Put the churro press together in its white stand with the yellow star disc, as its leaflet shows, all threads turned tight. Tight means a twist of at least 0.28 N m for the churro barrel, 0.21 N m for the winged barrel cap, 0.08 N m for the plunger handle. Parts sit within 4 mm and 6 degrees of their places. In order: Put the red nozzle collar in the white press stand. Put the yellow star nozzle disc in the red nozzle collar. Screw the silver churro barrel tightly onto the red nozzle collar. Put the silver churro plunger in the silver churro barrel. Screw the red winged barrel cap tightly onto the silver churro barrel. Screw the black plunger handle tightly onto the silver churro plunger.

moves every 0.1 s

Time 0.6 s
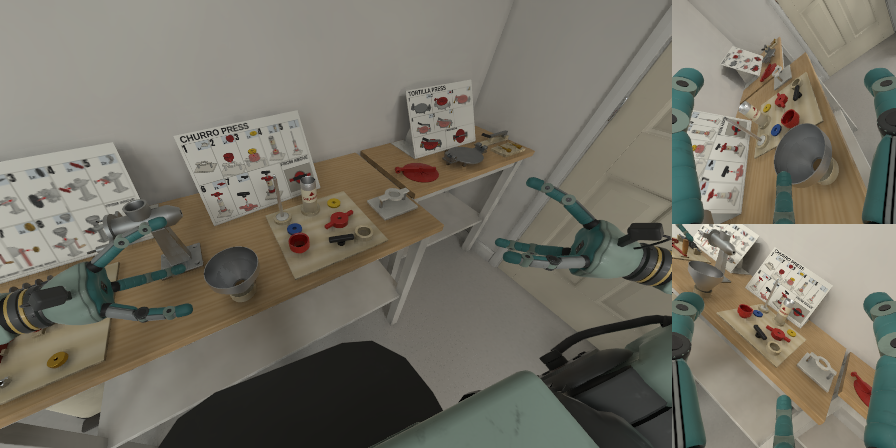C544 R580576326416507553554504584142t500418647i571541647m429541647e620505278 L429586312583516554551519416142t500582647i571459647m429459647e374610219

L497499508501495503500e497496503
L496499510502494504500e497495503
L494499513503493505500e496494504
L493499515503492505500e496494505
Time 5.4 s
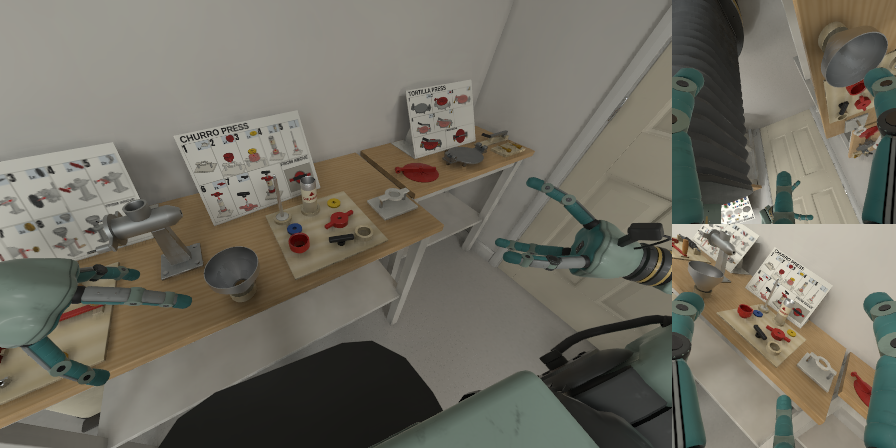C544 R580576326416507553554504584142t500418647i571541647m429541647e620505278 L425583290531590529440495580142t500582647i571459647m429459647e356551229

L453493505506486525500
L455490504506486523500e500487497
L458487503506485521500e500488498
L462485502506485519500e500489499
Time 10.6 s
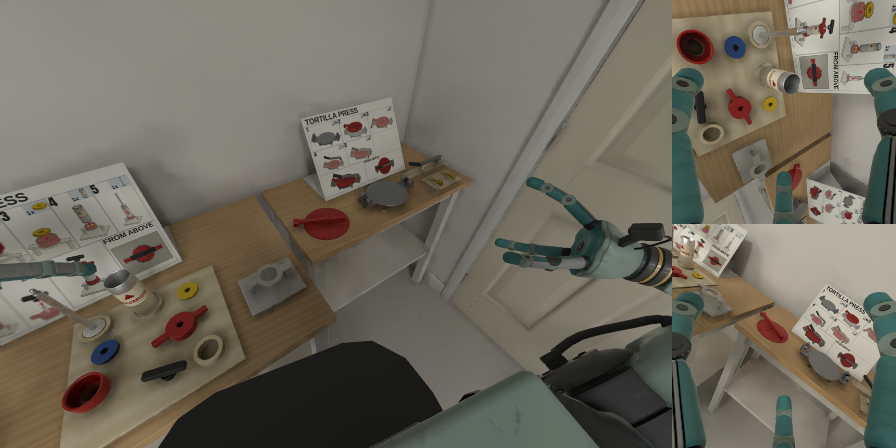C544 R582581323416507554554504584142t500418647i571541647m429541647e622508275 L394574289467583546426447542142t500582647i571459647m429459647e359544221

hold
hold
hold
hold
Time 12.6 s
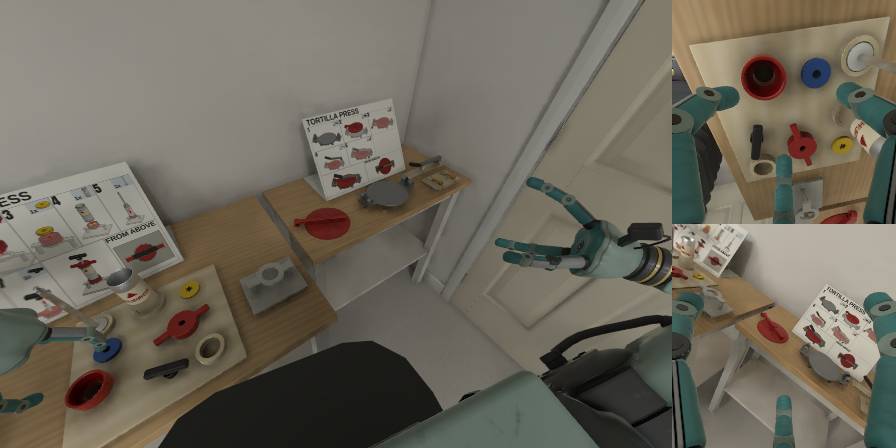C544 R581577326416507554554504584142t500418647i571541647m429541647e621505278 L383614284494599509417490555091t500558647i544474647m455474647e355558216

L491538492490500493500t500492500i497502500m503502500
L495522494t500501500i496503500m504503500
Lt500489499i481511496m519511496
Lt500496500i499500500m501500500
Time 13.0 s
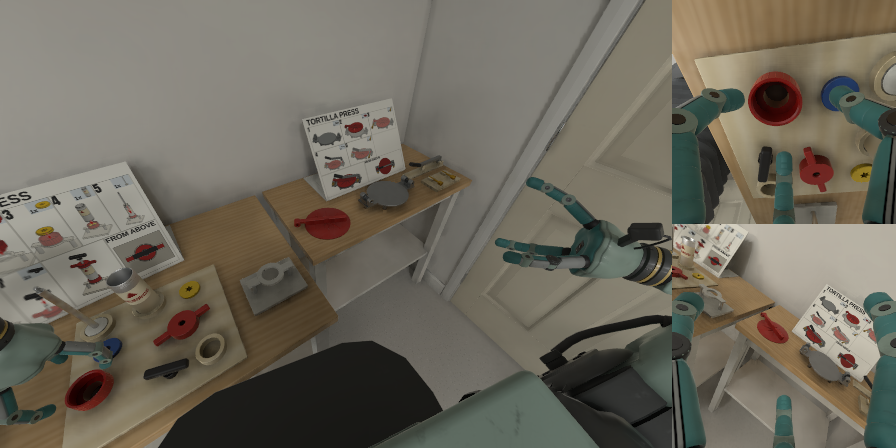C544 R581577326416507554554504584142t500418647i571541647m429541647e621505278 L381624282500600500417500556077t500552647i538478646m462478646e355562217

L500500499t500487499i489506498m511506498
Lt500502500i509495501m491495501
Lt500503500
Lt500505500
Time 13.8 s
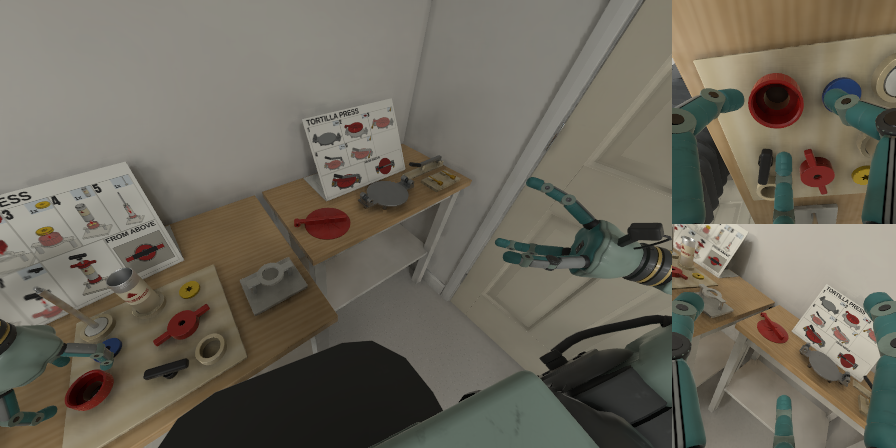C544 R581577326416507554554504584142t500418647i571541647m429541647e621505278 L382626282500600500417500556080t500548647i541476646m459476646e355562216

L503527491
L502528493
L501520496500500500500
L501511498
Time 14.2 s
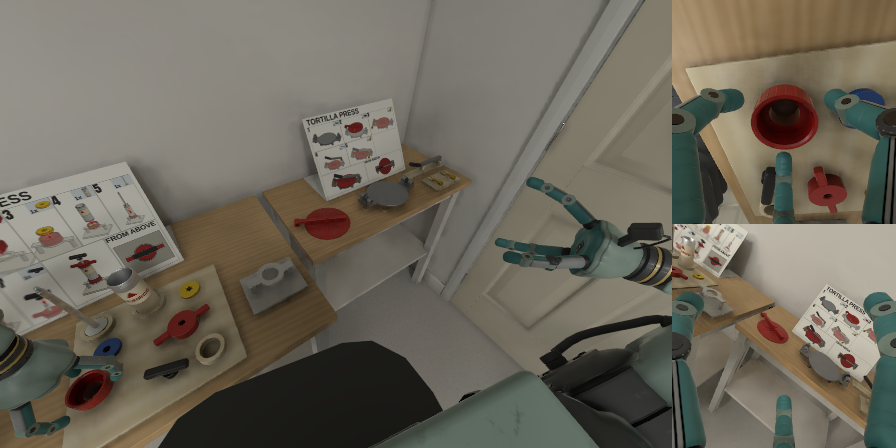C544 R581577326416507554554504584142t500418647i571541647m429541647e621505278 L382634280500600500417500556080t500548646i541476646m459476646e356565215

hold
hold
hold
Lt500496500i496502500m503502500
Lt500488500i490506500m510506500
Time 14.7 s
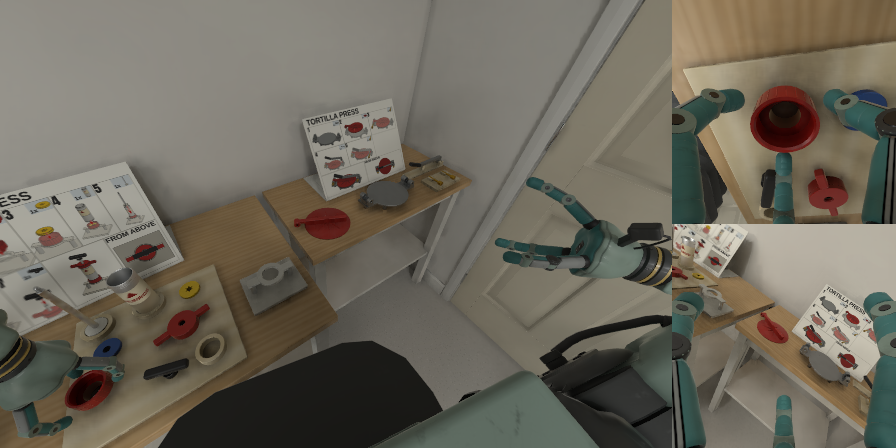C544 R581577326416507554554504584142t500418647i571541647m429541647e621505278 L382635280500600500417500556076t500546647i540477646m460477646e356565215

Lt500488500i490506500m510506500
Lt500498500i497502500m503502500
Lt500494498i491505498m509505498
Lt500489497i486508496m515509496
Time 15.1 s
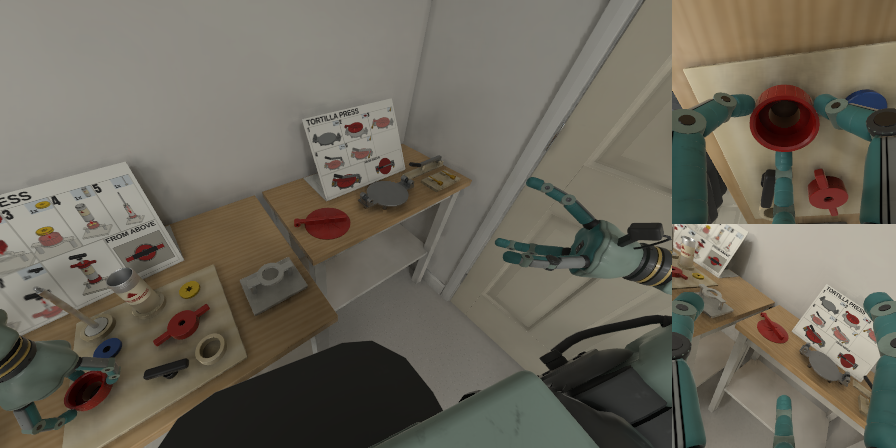C544 R581577326416507554554504584142t500418647i571541647m429541647e621505278 L382635280500600500417500556058t500537646i532482646m468481646e356565215

L500497499t500485496i483510494m518510494
L500487499t500487497i484509495m516509495
L502474501
L511459509500502500500e499485515
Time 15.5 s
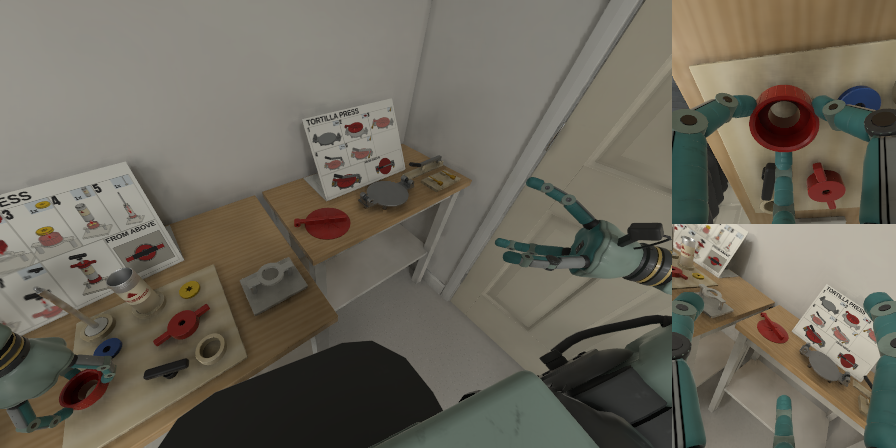C544 R581577326416507554554504584142t500418647i571541647m429541647e621505278 L382630280500600500417500556056t500536646i531482646m469482646e356564215

L523452519500504500500
L539459532500506500500i484509495
L550471542500508500500
L559483548499509500500
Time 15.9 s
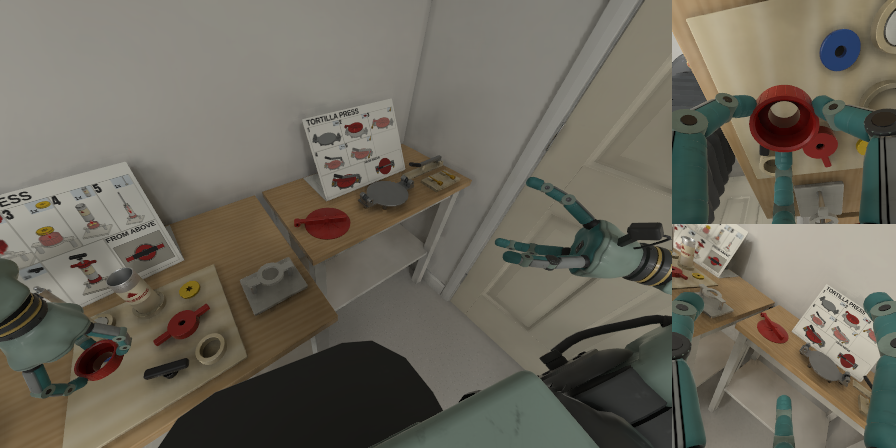C544 R581577326416507554554504584142t500418647i571541647m429541647e621505278 L394618290500600500421500561056t500536646i531482646m469482646e356561228

L562489551500509500500
L563492552500509500500
L563493551500510500500
L563493551500510500500
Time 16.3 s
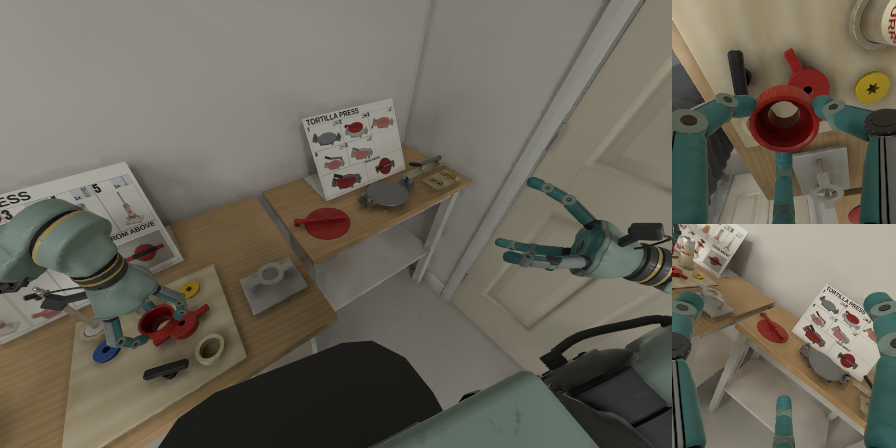C544 R581577326416507554554504584142t500418647i571541647m429541647e621505278 L414616306500600499428500569056t500536646i531482646m469482646e364561253

L563492551501510500500
L563493552501510499500
L563493551501510499500
L562493551501510500500
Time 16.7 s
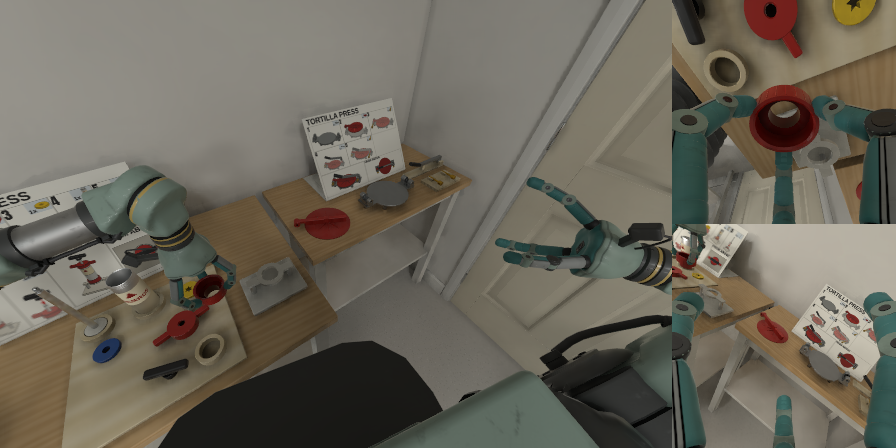C544 R581577326416507554554504584142t500418647i571541647m429541647e621505277 L434614323500600499436501577056t500536646i531482646m469482646e378560275

L562493551501509500500
L560495549501509500500
L555499545501508500500
L540509532501506500500
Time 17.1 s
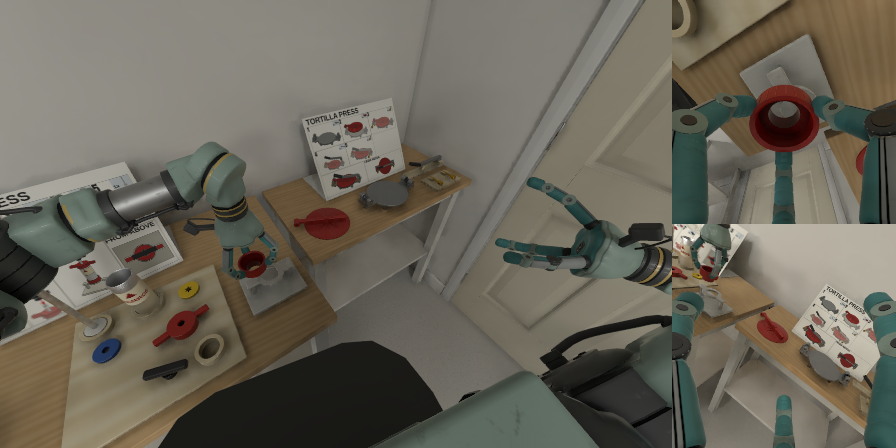C544 R581577326416507554554504584142t500418647i571541647m429541647e621505277 L453613338500600499444500583056t500536646i531482646m469482646e397558292

L524516519
L509515507501502499500
hold
L500502499
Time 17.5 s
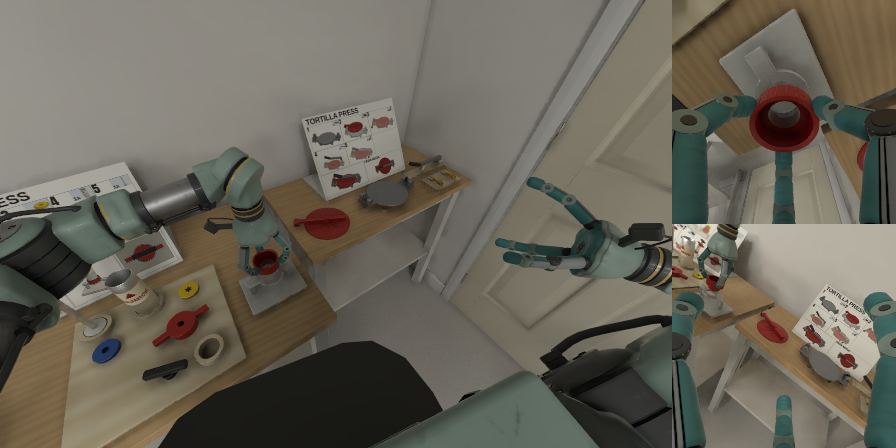C544 R580577326416507554554504584142t500418647i571541647m429541647e620504277 L457618342500600500446500584056t500536646i531482646m469482646e404561295

L500499499500500500500
hold
Li483508495m516509495
hold
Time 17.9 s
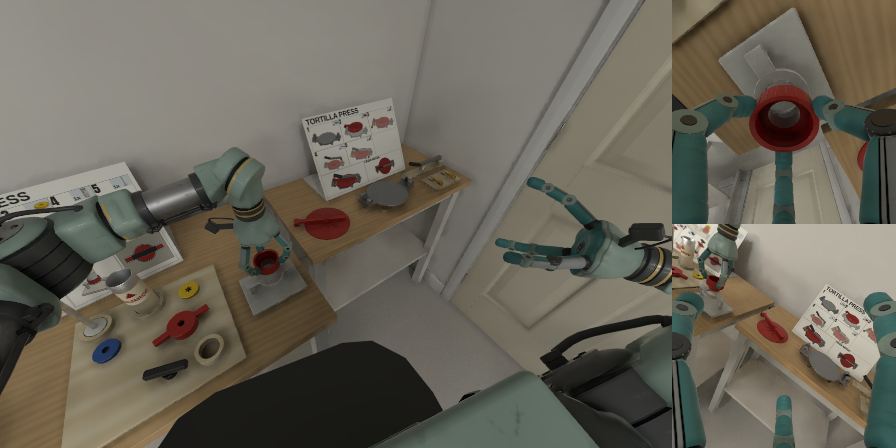C544 R580577326416507554554504584142t500418647i571541647m429541647e621504277 L457618342500600500446500584056t500536646i531482646m469482646e404561295

L499500498
L499502497
L500504496
L500505497
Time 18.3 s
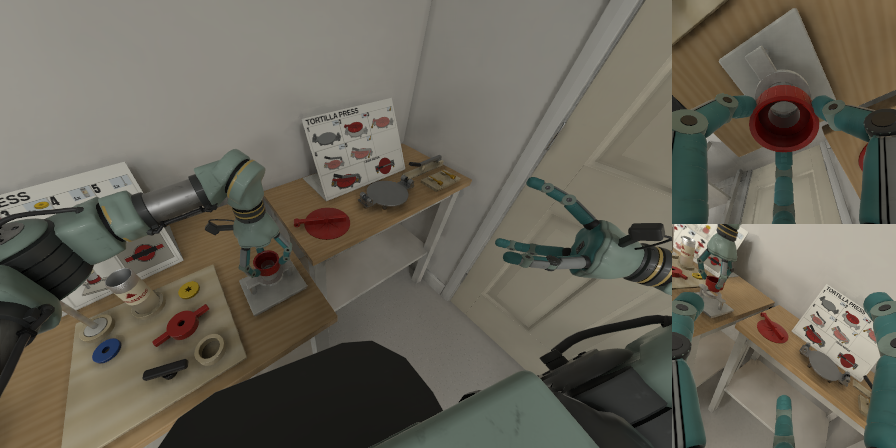C544 R580577326416507554554504584142t500418647i571541647m429541647e621504277 L457619341500600500446500584056t500536646i531482646m469482646e404561295

L500506498
L500506498
L499506498
L499506499
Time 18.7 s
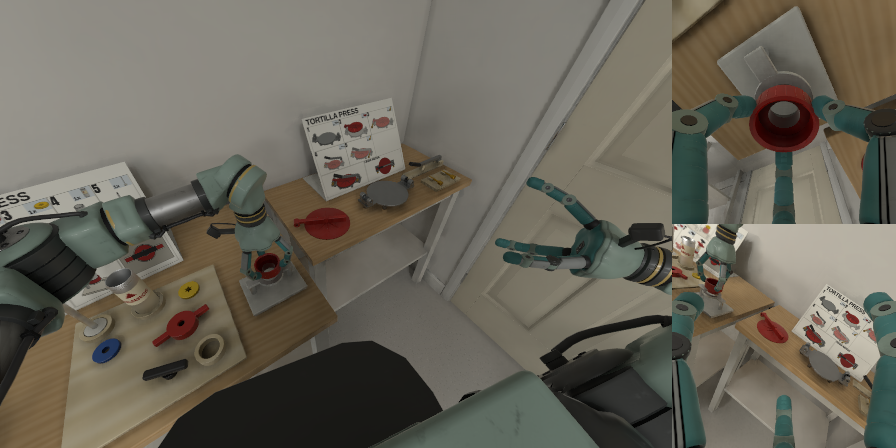C544 R580577326416507554554504584142t500418647i571541647m429541647e621504277 L457621341500600500446500584056t500536646i531482646m469482646e404563295

L499506499
L499506499
L500505499
L500505499
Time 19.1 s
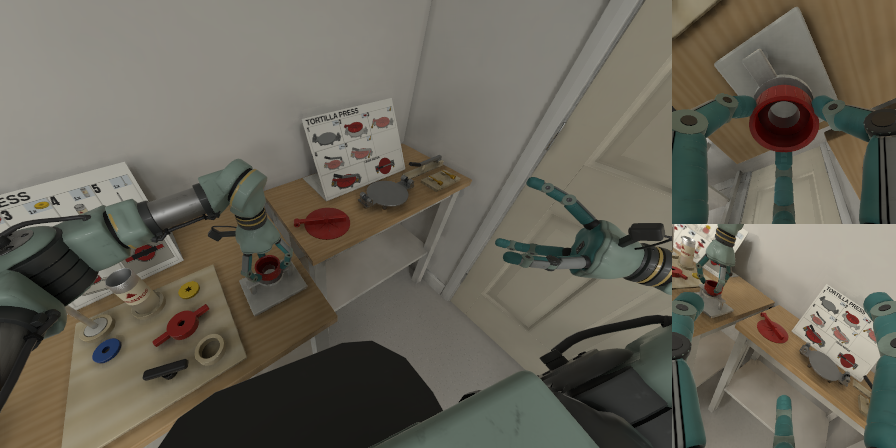C544 R580577326416507554554504584142t500418647i571541647m429541647e621504277 L457623341500600500446500584056t500536646i531482646m469482646e404564295

L500498499
hold
hold
hold
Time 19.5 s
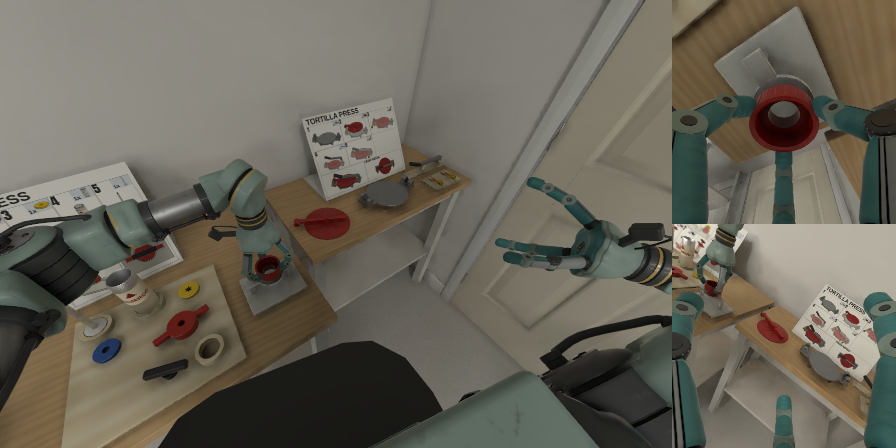C544 R580577326416507554554504584142t500418647i571541647m429541647e621504277 L457623341500600499446500584056t500536646i531482646m469482646e404564295

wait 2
L500498499501500500500
L500500498
L500501498
L500503498
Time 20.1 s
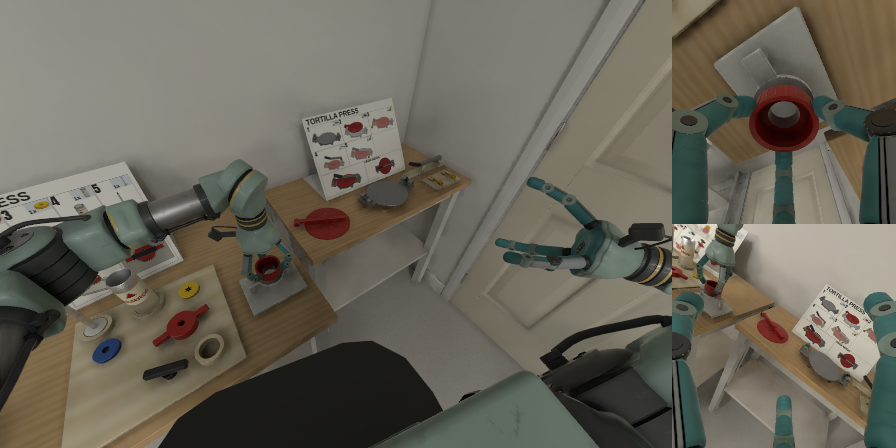C544 R580577326416507554554504584142t500418647i571541647m429541647e621504277 L457623341500600500446500584056t500536646i531482646m469482646e404564295

L500505499m517508495
L500506499
L499506499
L499501499t500496499i490506497m507505498
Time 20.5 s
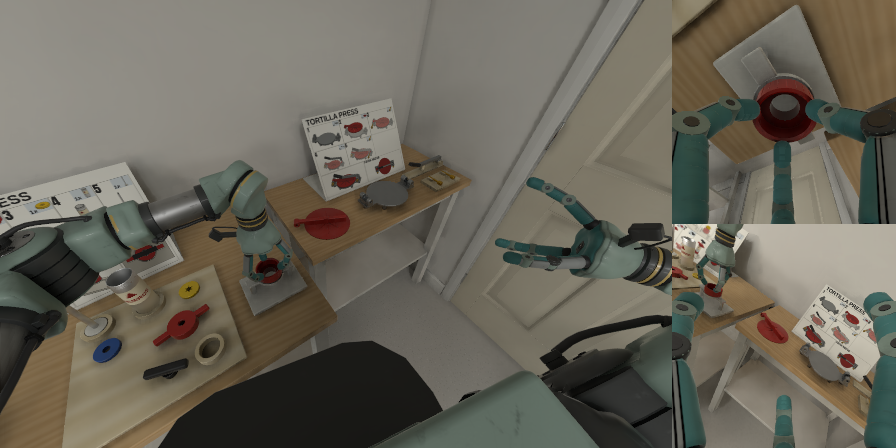C544 R580577326416507554554504584142t500418647i571541647m429541647e620505278 L458623342500600501446499584046t500530645i527483645m475483645e404564296

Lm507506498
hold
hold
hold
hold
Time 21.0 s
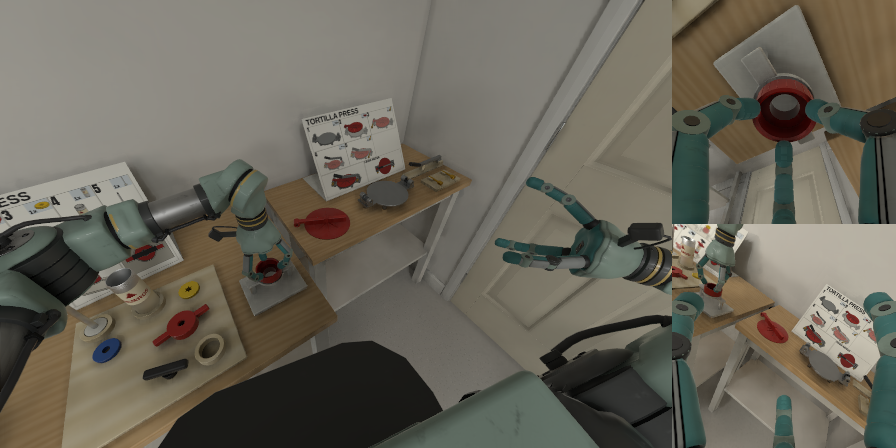C544 R580577326416507554554504584142t500418647i571541647m429541647e621505278 L458623342500600500446500584046t500530645i528483645m474485645e404564295

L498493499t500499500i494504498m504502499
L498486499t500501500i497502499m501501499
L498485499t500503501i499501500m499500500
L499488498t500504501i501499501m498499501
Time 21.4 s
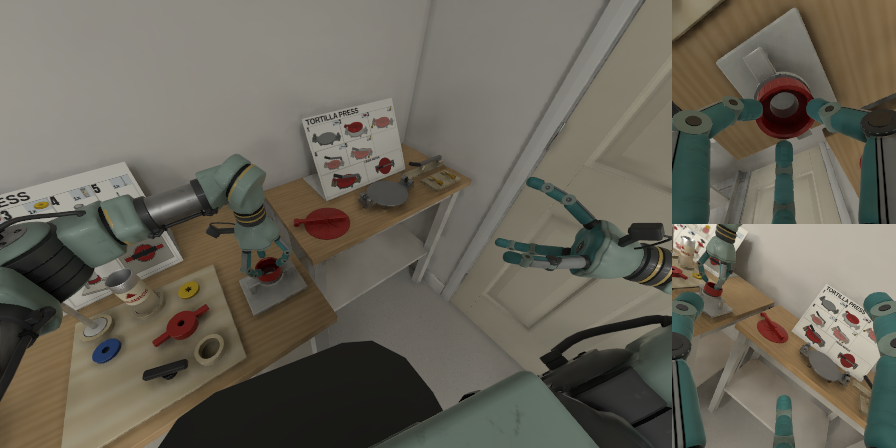C544 R580577326416507554554504584142t500418647i571541647m429541647e621504277 L457620341500600500446500584046t500532645i526485645m474485645e404562295

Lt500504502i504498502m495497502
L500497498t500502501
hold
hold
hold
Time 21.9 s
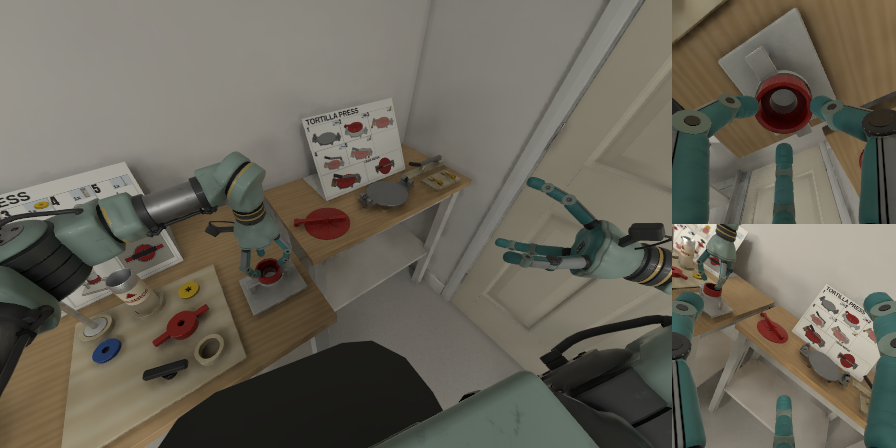C544 R580577326416507554554504584142t500418647i571541647m429541647e621504277 L457619341500600500446500584054t500535647i530483647m470483646e404561295

Lt500504501i504498501m497498501
Lt500514504i515491504m486491504
Lt500533503i529483503m476486503
Lt500540499i531482499m466480499
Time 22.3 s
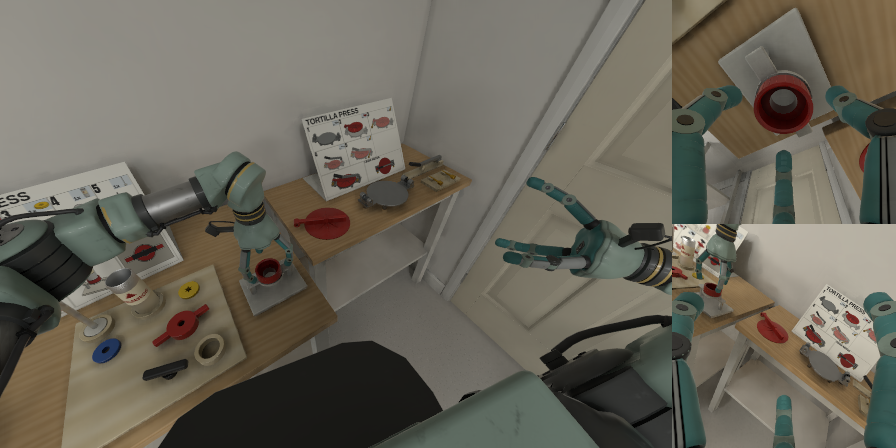C544 R580577326416507554554504584142t500418647i571541647m429541647e621504277 L457619341500600500446500584098t500558651i550471651m453472650e404561295

Lt500529497i527484496m475486497
Lt500514497m482490496
Lt500506499
Lt500504499
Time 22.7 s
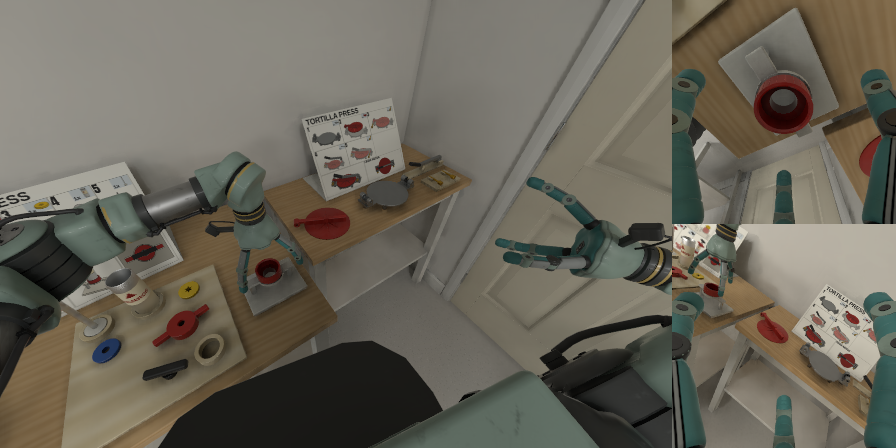C544 R580577326416507554554504584142t500418647i571541647m429541647e621504277 L457619341500600500446500584142t500581647i570459647m430460647e404561295

Lt500504499
L499498498t500499499i499501500m502501500
L498489498501501500500t500489500i492505500m509505500
L497476498502502500500t500487500i490506500m511506500
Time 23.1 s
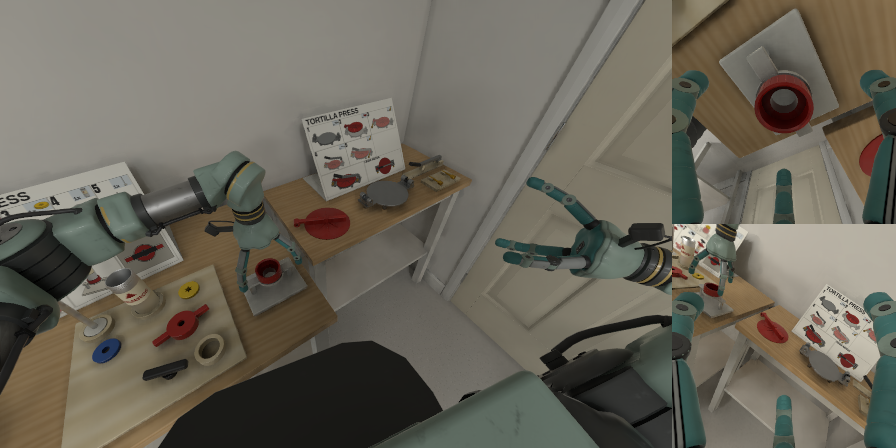C544 R580577326416507554554504584142t500418647i571541647m429541647e621504277 L457618341500600501446499584135t500576647i565462647m435463647e404561295

L490468497507509501500t500489500i491505500m510506500
L480468496513519503500t500493500i491505500m510506500
L470480493519529507500t500494500i491505500m510506500
L464493492523534509500t500495500i491505500m510506500
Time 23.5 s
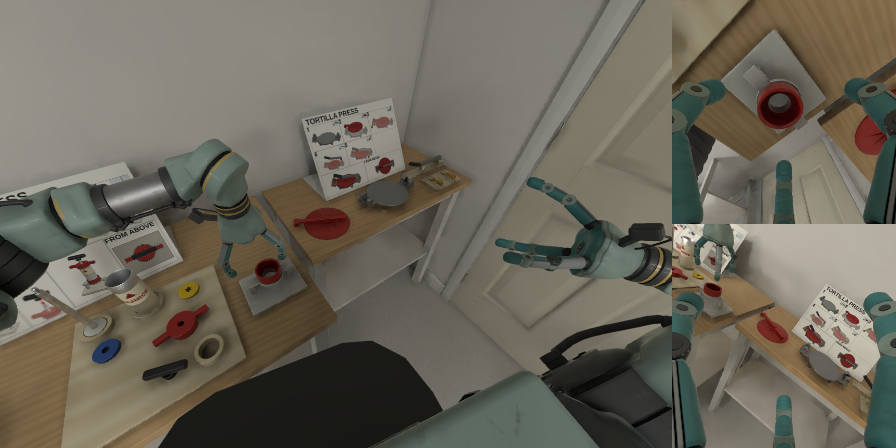C544 R580577326416507554554504584142t500418647i571541647m429541647e620504277 L451610341497599515465485592109t500565647i554469647m448470647e397555291

L461504492524537512500t500494500i491505500m510506500
L460509492523538515500t500493500i491505500m510506500
L457512492519541518500t500492499i491506499m510506499
L453513492514544521500t500492499i491506499m510506495
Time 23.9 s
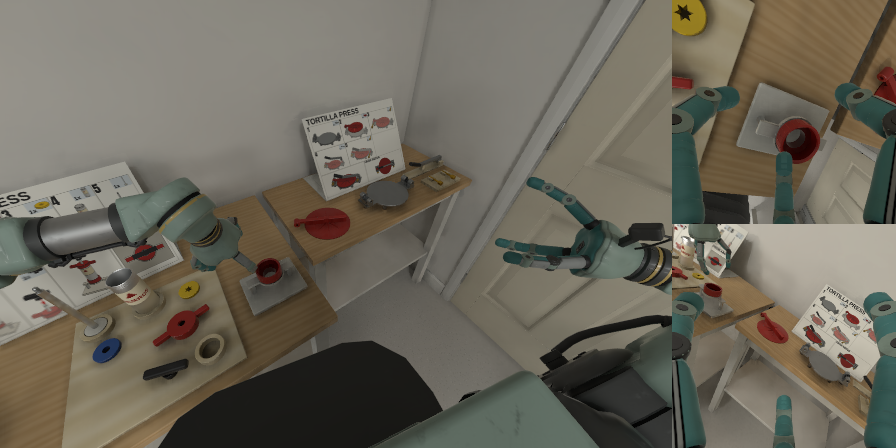C544 R581577326416507554554504584142t500418647i571541647m429541647e621505277 L438613340494591540510460591086t500556647i543475647m460477646e383554281

L449514492506546522500t500491500i490506495m510506492
L447514493497547522500t500491500i490506492m506503494
L449514494488546519500t500490499i494503495m503501496
L452512496481544515500t500488493i497502496
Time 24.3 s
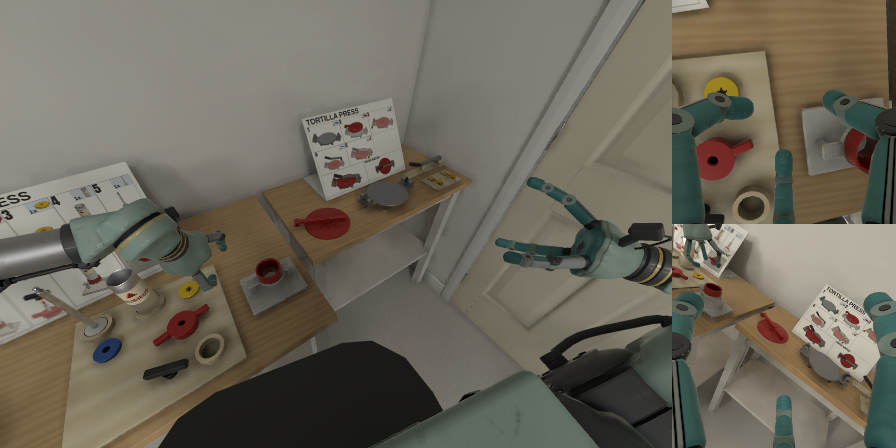C544 R581577326416507554554504584142t500418647i571541647m429541647e621505278 L422618338494591540561471574064t500545646i533481640m468481639e373552270

L456511497477541511500t500497499i497501499m503502498
L459509498475539507500i500500499m500501500
L461510498474538504500t500497496i500500499m499500500
L464513497475537501500t500493496i496502499m503502499
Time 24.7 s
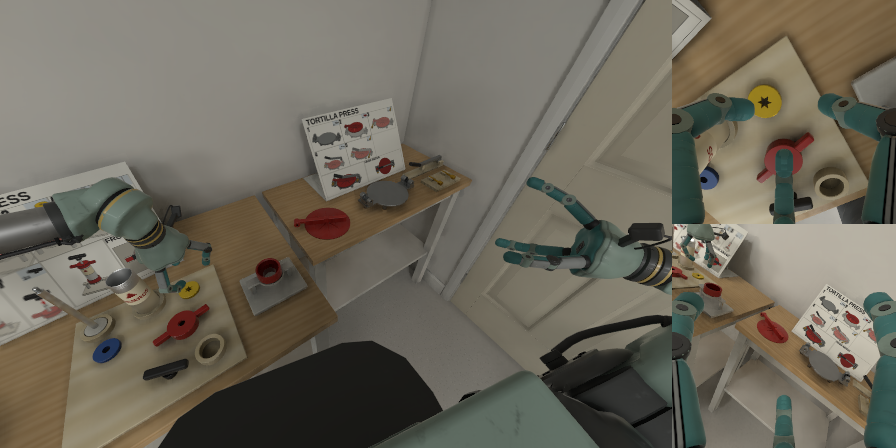C544 R581577326416507554554504584142t500418647i571541647m429541647e621505278 L409622337498599515589495546059t500539642i532482639m469482638e373547269

L471518498480530500500t500498497i500500499m499499500
L481524498487520499500t500499498i501500500
L490521498493511500500t500501499i502499500
Lt500499498
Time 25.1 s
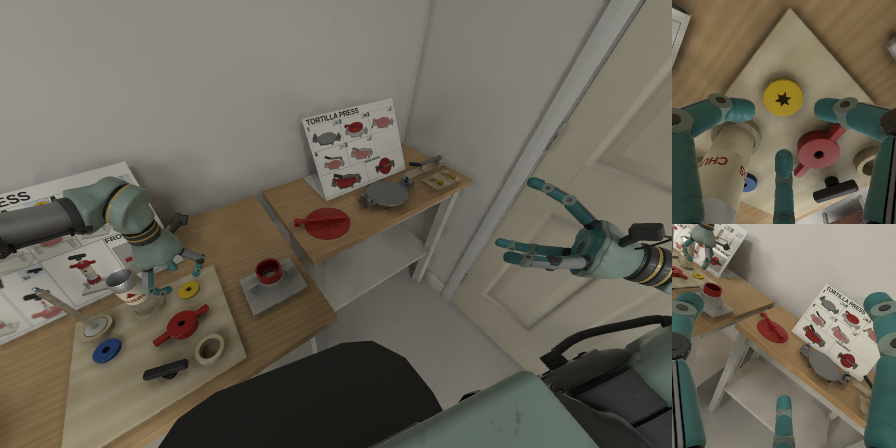C544 R581577326416507554554504584142t500418647i571541647m429541647e621505277 L403629336500600500597500525058t500537639i531482638m468482638e377548273

L498505498
hold
hold
L500499499
L500502499
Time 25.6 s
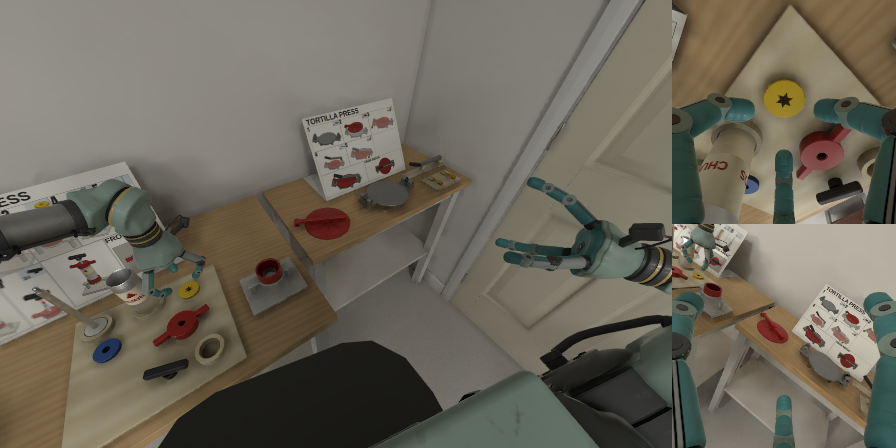C544 R581577326416507554554504584142t500418647i571541647m429541647e621505277 L403630336500600500597500524058t500537638i532482638m468481638e377549274

L499513499
L499524499
L499531499
L499529499
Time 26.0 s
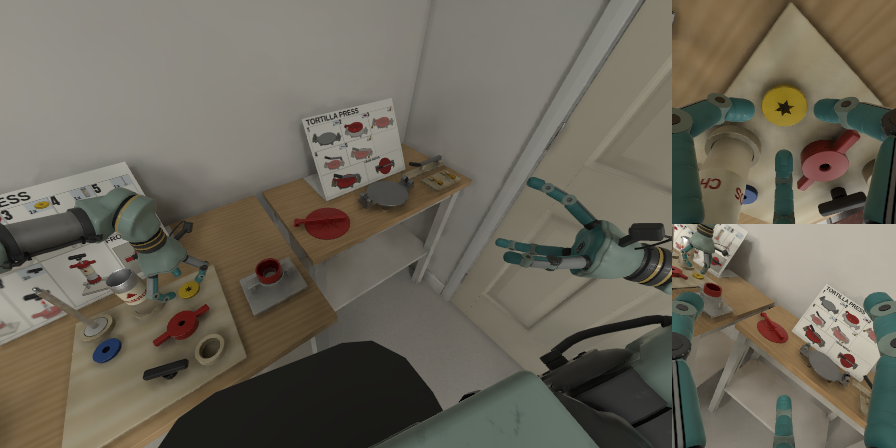C544 R581577326416507554554504584142t500418647i571541647m429541647e621505277 L402634336500600500597500524058t500537638i532482638m468481638e377553275

L499519499
hold
hold
hold
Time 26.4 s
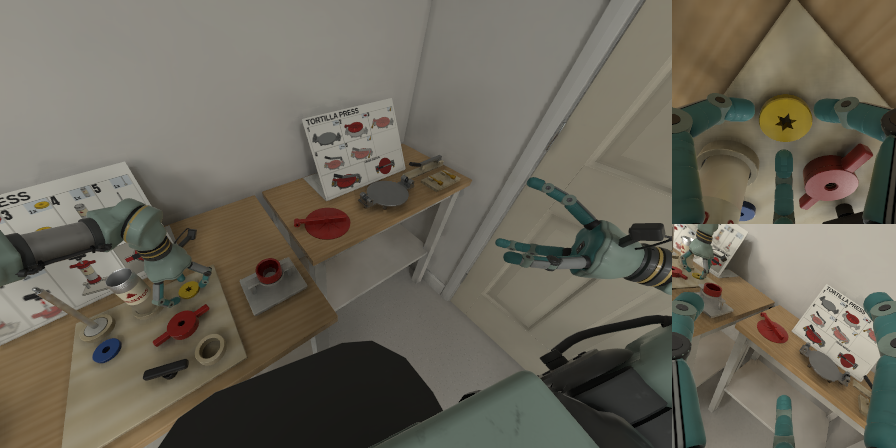C544 R581577326416507554554504584142t500418647i571541647m429541647e621505277 L402641336500600500597500524058t500537638i532482638m468481638e378556275

hold
L499500499
L499502499
L500503499
L500504499
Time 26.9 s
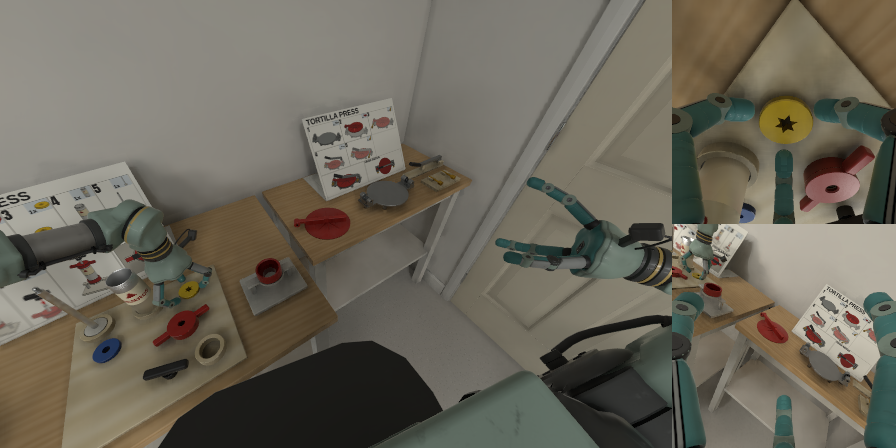C544 R581577326416507554554504584142t500418647i571541647m429541647e621505277 L402641336500600500597500524058t500537638i532482638m468481638e378556275

L500504499
L500504499
L500503498
L500503498
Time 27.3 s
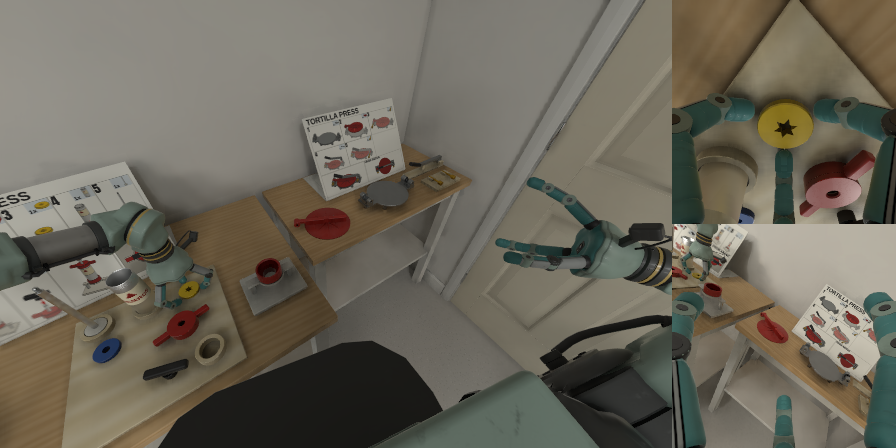C544 R581577326416507554554504584142t500418647i571541647m429541647e621505277 L402643337500600500597500524057t500537638i532482638m468481638e378557275

hold
L499499499
Lt500501501
hold
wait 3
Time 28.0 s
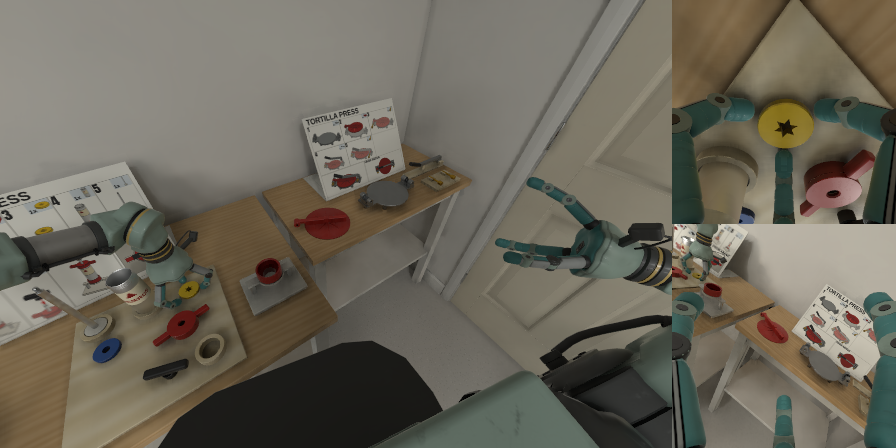C544 R581577326416507554554504584142t500418647i571541647m429541647e621505278 L402643337500600500597500524058t500537638i532482638m468481638e378557275

Lt500498499i496502495m504502495
Lt500495494m505503494
Li496502495
Li497502498m504502498
Lt500499499
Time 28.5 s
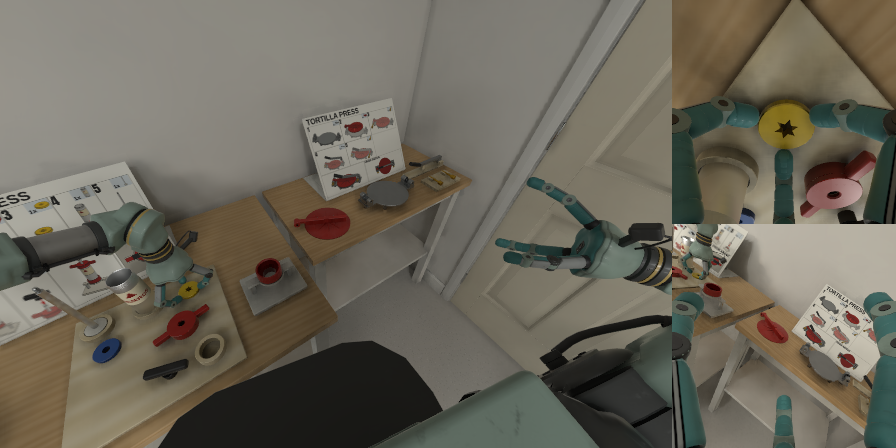C544 R581577326416507554554504584142t500418647i571541647m429541647e621505277 L402643336500600500597500524047t500532633i527484633m473484632e378557275

Lt500499500i498501500
Lt500498500
Lt500501502i498501500m501501500
Lt500498500i495503498m504503498
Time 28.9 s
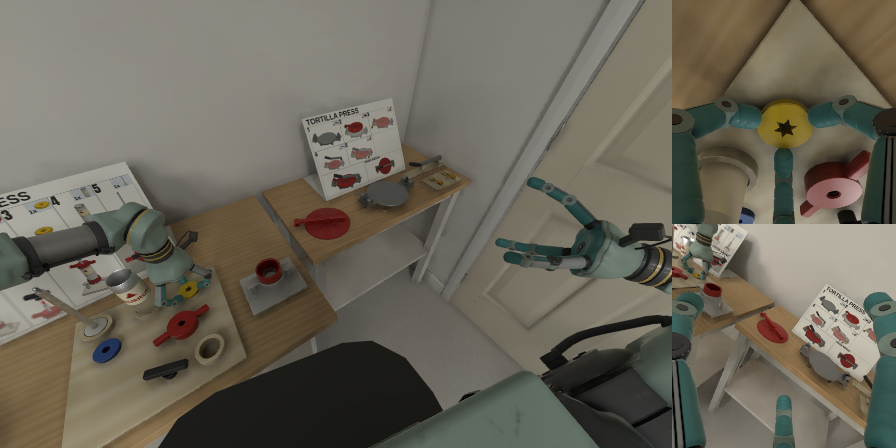C544 R581577326416507554554504584142t500418647i571541647m429541647e621505277 L402643337500600500597500524043t500531633i525485633m475485632e378557275

L500500498t500501500i499501500m500501500
L500501498t500498499i497502499m503502499
Lt500497498i496502498m505502498
hold
L499502498
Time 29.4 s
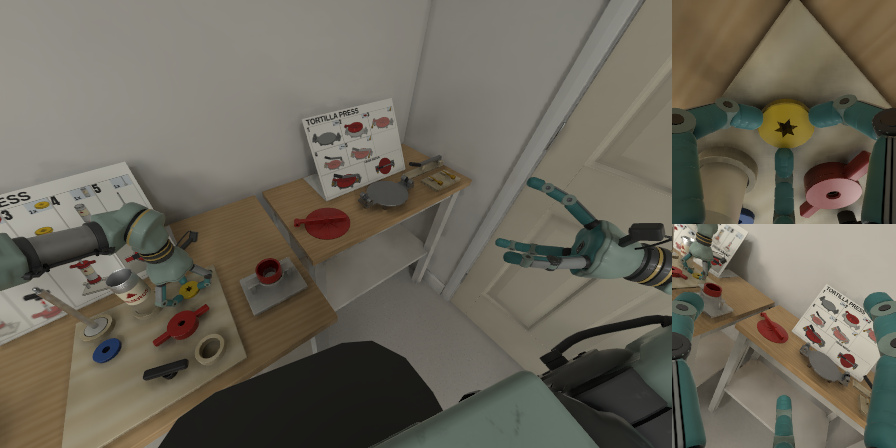C544 R581577326416507554554504584142t500418647i571541647m429541647e621505277 L402643337500600500597500524043t500532633i524486632m475486632e378557275

hold
hold
L499501499
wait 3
L499497499
L500494498
L500485498
L504476499
